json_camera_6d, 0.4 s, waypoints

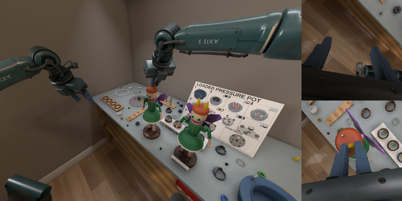R 18 -78 466, -15 47 87, 96 -16 25, 12. L -316 -2 478, 8 63 77, 97 12 -20, 67. Base. Camera 1286, 0 -84 -54
{"right": {"position": [0.018, -0.078, 0.466], "rotation": [-0.253, -0.871, 0.420, 0.955, -0.157, 0.251], "gripper": 0.012}, "left": {"position": [-0.316, -0.002, 0.478], "rotation": [0.215, -0.769, 0.602, 0.973, 0.118, -0.196], "gripper": 0.067}, "base": [0.000, 0.000, 0.000]}

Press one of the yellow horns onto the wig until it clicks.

{"right": {"position": [0.017, -0.071, 0.471], "rotation": [-0.253, -0.870, 0.424, 0.955, -0.156, 0.251], "gripper": 0.000}, "left": {"position": [-0.316, -0.002, 0.479], "rotation": [0.215, -0.769, 0.602, 0.973, 0.119, -0.196], "gripper": 0.067}, "base": [0.000, 0.000, 0.000]}
